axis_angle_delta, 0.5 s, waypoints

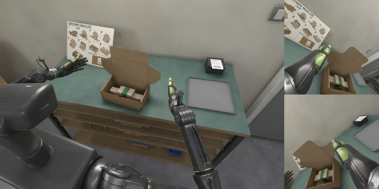R 496 -216 1010, 26 93 -25, 96 -28 -6, 29, tips 55 104 74, 27 143 97, 4 153 102, -17 144 97, -39 120 88. L 496 220 1016, 26 -94 -23, -96 -28 4, 29, tips 56 -104 74, 27 -143 97, 4 -153 102, -18 -145 97, -40 -122 85. Base. Camera -39 -347 1564, 63 25 -73, 35 -94 -2

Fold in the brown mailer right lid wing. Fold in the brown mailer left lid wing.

right position: 11.6 3.9 1.4; rotation: 0.22 0.66 0.72 8.2; gripper: 3.0; thumb: 0.0 0.0 0.0; index: 0.0 0.0 0.0; middle: 0.0 0.0 0.1; little: 0.0 0.2 -0.3
left position: 11.8 -3.8 1.2; rotation: -0.21 0.73 -0.66 8.4; gripper: 3.0; thumb: 0.0 -0.1 0.0; index: 0.0 0.0 0.0; middle: 0.0 0.0 0.0; ring: -0.1 0.0 0.0
base: 0.0 0.0 0.0
